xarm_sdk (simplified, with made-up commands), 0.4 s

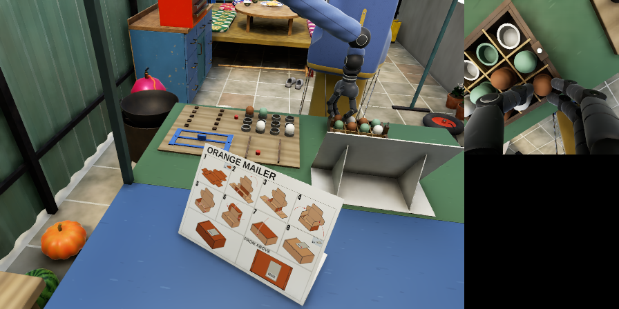R 542 84 893, 0 1 -100, -43 -90 -1, 27, tips 0 -26 176, 15 27 178, -15 21 177. Base. Camera 1977 146 1604, -75 -32 -59, -42 91 3
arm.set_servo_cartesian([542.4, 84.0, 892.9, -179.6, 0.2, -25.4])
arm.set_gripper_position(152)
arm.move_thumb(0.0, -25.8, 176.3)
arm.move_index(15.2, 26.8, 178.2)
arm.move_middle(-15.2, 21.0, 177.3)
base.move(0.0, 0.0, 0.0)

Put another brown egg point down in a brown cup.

arm.set_servo_cartesian([542.6, 83.3, 909.0, -179.6, 0.2, -25.4])
arm.set_gripper_position(205)
arm.move_thumb(0.0, -31.0, 176.6)
arm.move_index(15.2, 32.3, 178.4)
arm.move_middle(-15.2, 27.0, 177.4)
